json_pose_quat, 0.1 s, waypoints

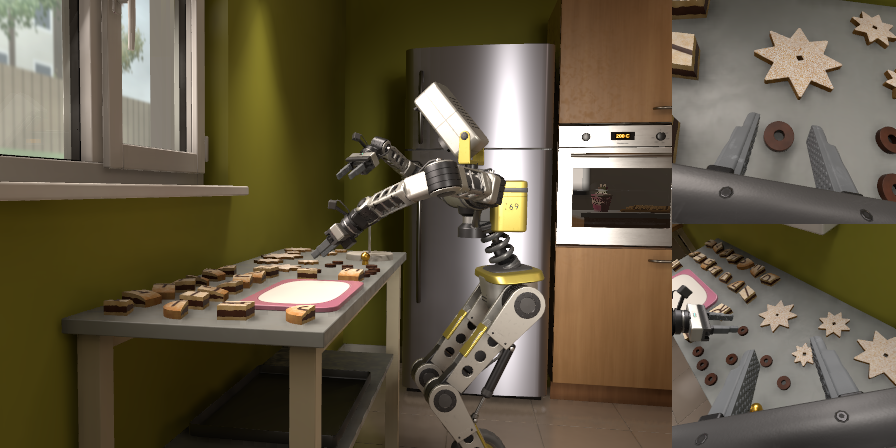R 437 -173 1120, 65 55 -53, 64 -77 0, 50. L 537 152 880, 67 -38 -64, -50 -87 0, 47. Base. Camera 609 2106 1072, -6 -100 -5, -100 6 1
{"right": {"position": [0.437, -0.173, 1.120], "rotation": [0.166, -0.822, -0.299, -0.456], "gripper": 0.050}, "left": {"position": [0.537, 0.152, 0.880], "rotation": [0.107, 0.875, -0.234, 0.410], "gripper": 0.047}, "base": [0.000, 0.000, 0.000]}

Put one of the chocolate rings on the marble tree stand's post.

{"right": {"rotation": [0.166, -0.822, -0.299, -0.455]}, "left": {"position": [0.542, 0.148, 0.865]}}
